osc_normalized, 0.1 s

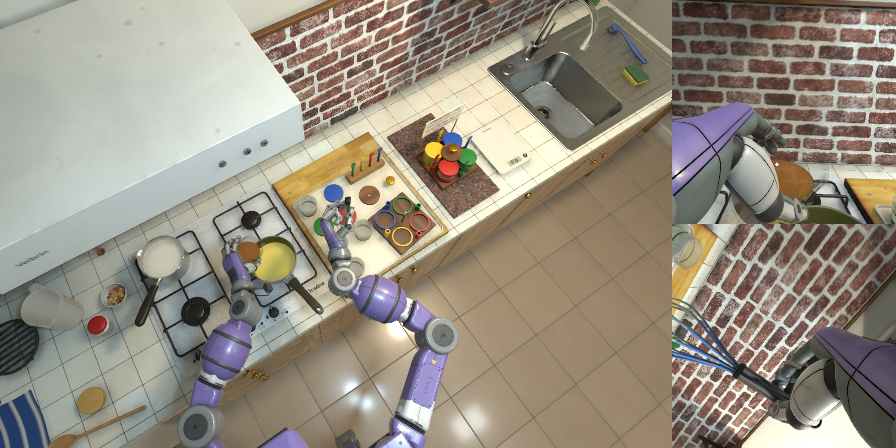R 663 -444 343, 44 -90 4, 90 44 1, 10, tips 16 33 124, 25 58 126, 7 59 125, -10 43 56. L 749 -145 219, 49 -54 -68, -87 -29 -40, 72, tips 15 -7 124, 21 -95 127, 4 -92 126, -13 -93 122. Base. Camera 251 -140 1411, 33 -22 -92, -54 -84 1

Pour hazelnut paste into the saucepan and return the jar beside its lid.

[0.000, 0.000, 0.000, 0.000, 0.000, 0.000, 1.00, 0.000, 0.000, 0.000, 0.000, 0.000, 0.000, 0.000, 0.000, 0.000, 0.000, 0.000, 0.000, 0.000, 0.005, 0.001, 0.081, -0.037, 0.001, -0.19, 0.000, 0.000, 0.000, 0.000, 0.000, 0.000, 0.000, 0.000, 0.000, 0.000, 0.000, 0.000, 0.000, 0.000, 0.000]
